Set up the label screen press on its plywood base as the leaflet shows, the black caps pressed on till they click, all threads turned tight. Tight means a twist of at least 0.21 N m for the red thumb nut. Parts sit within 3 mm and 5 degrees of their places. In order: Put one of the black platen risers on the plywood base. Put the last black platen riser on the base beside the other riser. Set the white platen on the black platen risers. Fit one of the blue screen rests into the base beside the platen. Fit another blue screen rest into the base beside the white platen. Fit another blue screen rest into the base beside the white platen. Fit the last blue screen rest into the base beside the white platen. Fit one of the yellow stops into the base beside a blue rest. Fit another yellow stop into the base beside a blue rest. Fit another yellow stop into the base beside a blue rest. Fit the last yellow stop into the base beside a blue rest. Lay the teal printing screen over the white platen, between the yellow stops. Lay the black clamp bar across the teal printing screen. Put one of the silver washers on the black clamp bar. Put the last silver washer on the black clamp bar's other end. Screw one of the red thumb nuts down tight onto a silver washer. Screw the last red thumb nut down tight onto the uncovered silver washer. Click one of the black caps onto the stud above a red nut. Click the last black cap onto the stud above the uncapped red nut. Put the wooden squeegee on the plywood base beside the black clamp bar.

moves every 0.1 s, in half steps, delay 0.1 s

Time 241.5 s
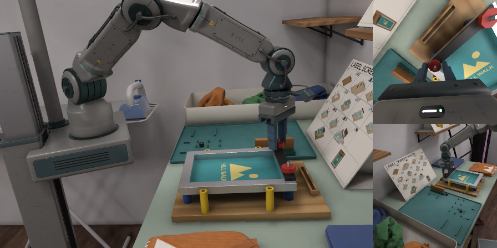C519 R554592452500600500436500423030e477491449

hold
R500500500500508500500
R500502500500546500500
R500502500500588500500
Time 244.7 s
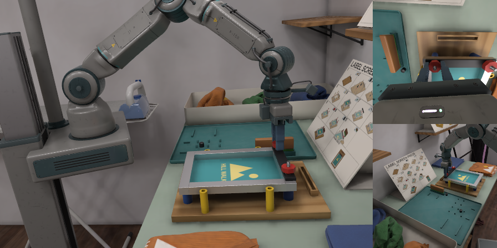C519 R555592451501600499490499401029e494489499

R498504506503564503500
R498504506502522501500
hold
R498504506502500501500
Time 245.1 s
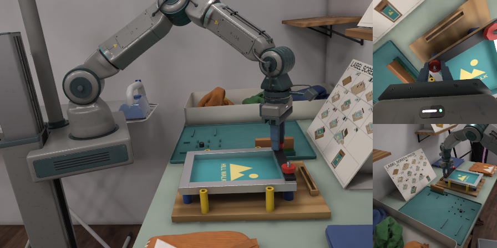C519 R555592451501600499443500418029e495491502

hold
hold
R498504506502498501511
hold
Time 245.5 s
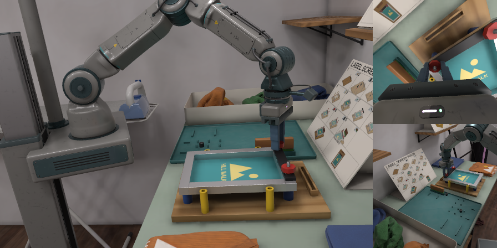C519 R555592451501600499443500418029e495491502

hold
hold
R498502499500492500500
R500500500500452500500
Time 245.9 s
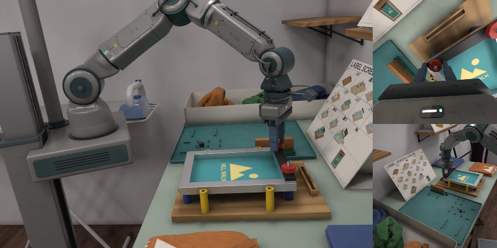C519 R555592452500600500443500418040e495491502

R500500500501412498500
R500500497501394498500
R500498500500390500500
R500498500500388500500
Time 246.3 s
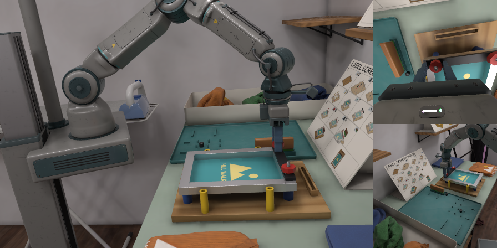C519 R554592452500600500495500400040e494489498

R500500500501390498500
R500500500501390498500
R500500500501390498500
R500498500501390498500
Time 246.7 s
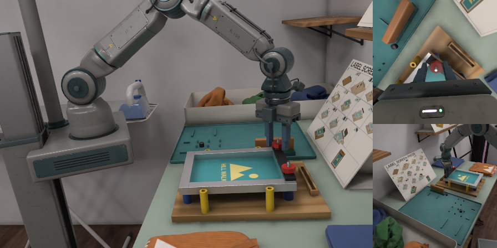C519 R555592452500600500571500430040e491486491

R498498499500390500500
R500500500500390500500
R502500501501390498500
R500500500501388498500
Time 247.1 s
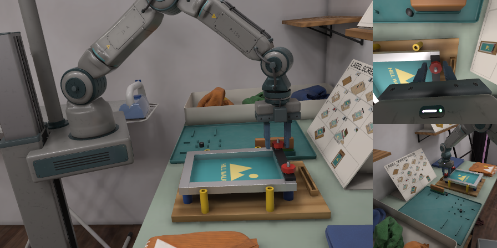C519 R554592452500600500600500505040e489484484

R498498499500388500500
R500500500500390500500e486498461
R500500500501390498500
R498500499501390498500
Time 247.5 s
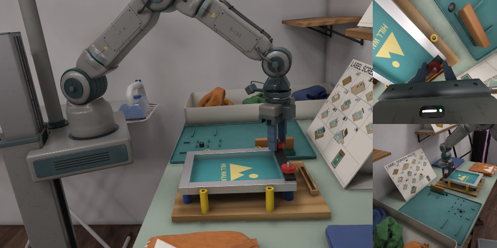C519 R555592452500600500562500578040e486483476

R500500500500390500500
R500500500500390500500
R500500500500390500500
R498500499500390500500
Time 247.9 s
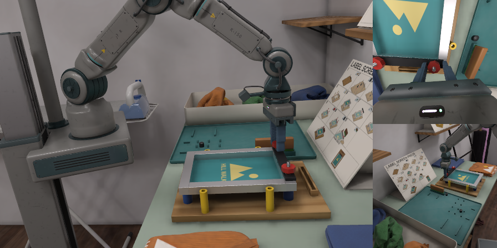C519 R555592452500600500484500599040e483484468

R500500500501390498500
R500500500501390498500
R500500500500390500500
R500500500500390500500
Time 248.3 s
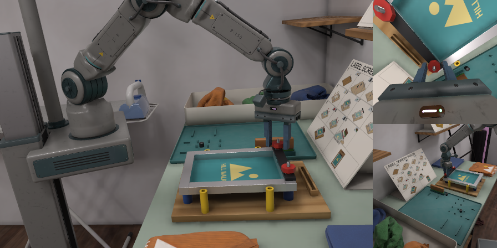C519 R554592452500600501416500554040e481485461

R501500498500390500500
R500500500500390500500e486516461
R500500500500390500500
R500498500501390498500
